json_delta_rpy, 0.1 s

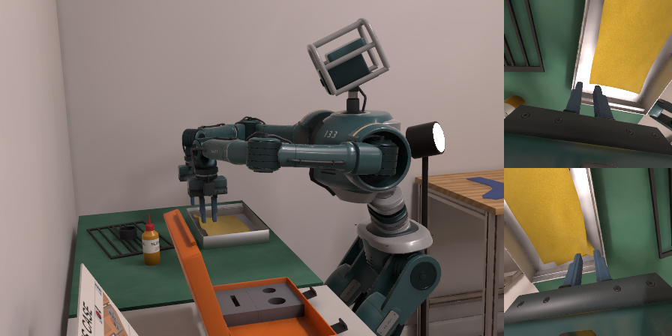R 466 -283 77, 0 0 -100, 100 0 0, 22. L 465 -51 77, 0 0 -100, -100 -1 0, 21. Base. Camera 729 1754 569, -21 -96 -19, -97 22 -4

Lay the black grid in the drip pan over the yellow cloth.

{"right": {"position": {"x": 11.1, "y": 4.2, "z": 0.0}, "rotation": {"roll": 0.9, "pitch": -0.5, "yaw": -2.8}, "grip": 0.56}, "left": {"position": {"x": 6.1, "y": 4.9, "z": 9.2}, "rotation": {"roll": -0.7, "pitch": -0.1, "yaw": 0.7}, "grip": 0.55}}
